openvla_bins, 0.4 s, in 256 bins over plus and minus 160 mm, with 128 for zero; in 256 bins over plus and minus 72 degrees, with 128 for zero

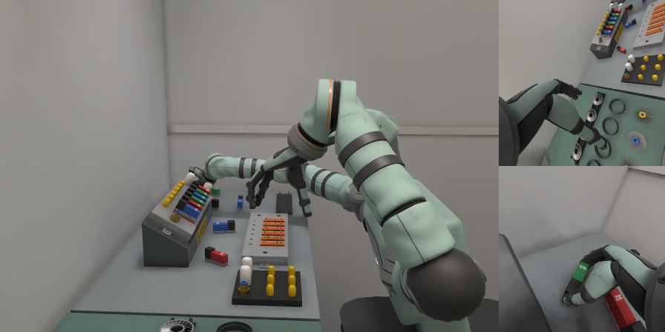R -228 131 1763, -44 89 6, -31 -22 92, 61, tips 12 3 105, 17 77 105, 3 77 105. L 53 68 823, 0 97 22, 84 12 -53, 81, tips 13 10 103, 18 -89 104, 3 -90 105. Base. Camera 549, 0 -97 -22

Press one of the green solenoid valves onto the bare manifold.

135 113 123 129 125 126 148 128 128 128 128 128 128 128 128 128 128 128 128 128 128 128 255 128 128 128 128 128 128 128 128 128 128 128 128
